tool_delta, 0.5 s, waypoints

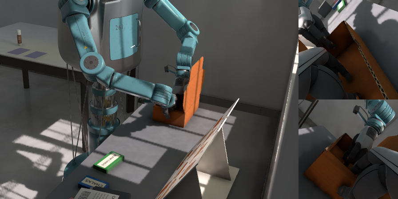R 119 720 1397, 12 96 26, 37 -28 89, 0, tips 16 36 122, 17 55 123, 6 46 63. L 161 745 1517, 7 100 -3, 25 1 97, 18, tips 15 -24 124, 15 -69 125, 6 -44 74. Base. Camera 763, 2 42 91, 100 -5 0

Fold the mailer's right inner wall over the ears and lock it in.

R501493519508500501500t500510497i501493497m500499500 L501501510501500500496t502496500i500500501m500500499 B500500500
